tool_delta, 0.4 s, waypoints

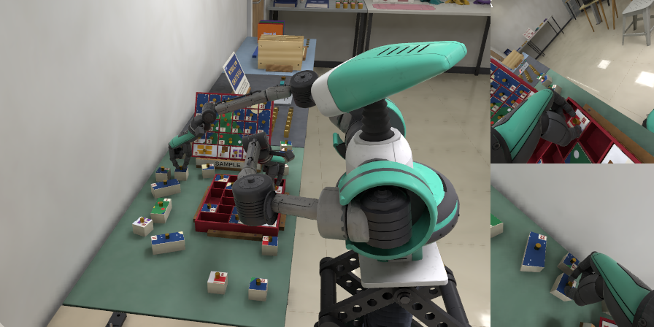R -227 777 1472, -1 100 0, -100 0 6, 0, tips 15 35 125, 16 58 126, 6 43 70, -10 40 62, -21 39 56. L 97 772 1329, 1 100 2, -51 2 -86, 10, tips 15 -29 124, 15 -64 126, 7 -44 70, -10 -40 64, -22 -40 57. Base. Camera 826, 0 46 89, 100 0 0

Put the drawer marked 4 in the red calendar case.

R501501467500500500499t500507498i501494498m500500497r500501498l500501499 L492507467500500496501t500500500i500500500m500500503r500500501l501501503 B500500500
